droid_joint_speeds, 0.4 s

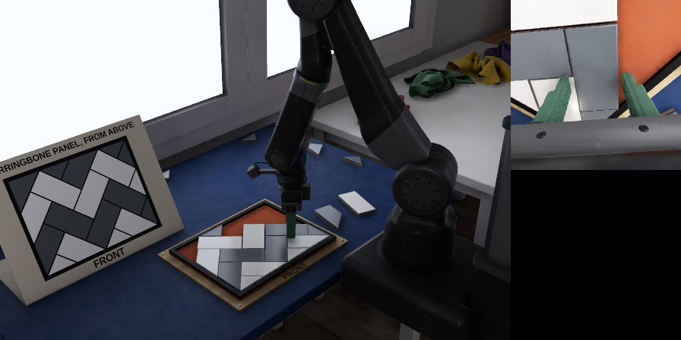R joints -25 40 121 0 19 -20, 365 70 35, 0 0 -100, 71 -71 0, 58. Torso joints 492. Base. Camera -539 1053 903, 63 -61 -47, -70 -72 -1

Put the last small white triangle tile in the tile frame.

[0.01, -0.01, 0.00, 0.00, 0.01, -0.01, 0.47, 0.000, 0.000, 0.000, 0.000]
